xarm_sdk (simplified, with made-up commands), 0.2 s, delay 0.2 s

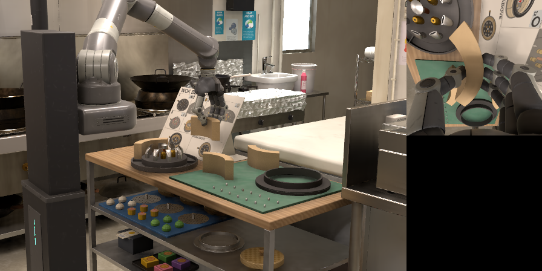R 622 181 189, 4 0 -100, 99 9 4, 26, tips 0 -25 175, 30 21 177, 0 25 178, -30 21 177. Camera -743 -1751 632, 56 80 -21, 82 -57 1
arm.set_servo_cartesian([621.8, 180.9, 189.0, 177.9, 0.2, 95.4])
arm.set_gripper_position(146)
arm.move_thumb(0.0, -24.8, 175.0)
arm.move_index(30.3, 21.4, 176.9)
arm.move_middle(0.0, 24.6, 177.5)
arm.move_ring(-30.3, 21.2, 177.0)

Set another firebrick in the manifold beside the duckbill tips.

arm.set_servo_cartesian([596.2, 269.5, 187.2, 178.3, -0.1, 95.9])
arm.set_gripper_position(62)
arm.move_thumb(0.0, 0.1, 164.0)
arm.move_index(30.3, 9.8, 172.8)
arm.move_middle(0.0, 8.9, 172.6)
arm.move_ring(-30.3, 9.5, 172.9)
